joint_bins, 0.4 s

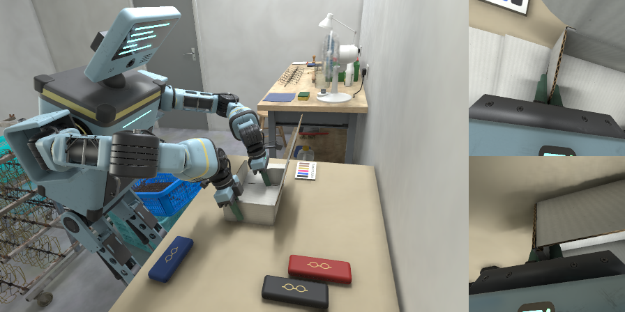R joints 125 19 -121 105 69 -60 -85, 513 -72 850, 35 0 -94, 1 100 0, 10. L joints 98 34 -87 96 60 -79 68, 562 158 837, 28 2 -96, 6 -100 -1, 3. Torso joints 420. Base. Camera 756 -799 1452, -29 85 -45, 96 28 -8

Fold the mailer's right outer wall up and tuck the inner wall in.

123 129 125 128 120 131 131 21 128 128 128 128 128 128 128 0 128 128 128 128
